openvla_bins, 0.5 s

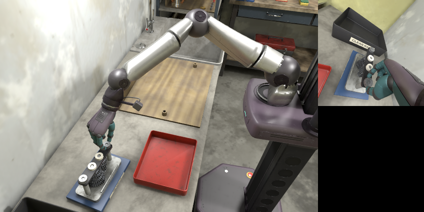R -189 134 890, -2 73 68, -59 54 -60, 12, tips 10 27 125, 21 63 125, 6 45 69, -10 42 62, -21 40 56. Base. Camera 1697, 1 -73 -68

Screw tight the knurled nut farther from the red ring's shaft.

128 128 128 128 128 128 50 127 114 131 124 142 131 128 128 128 128 128 128 128 128 128 128 128 128
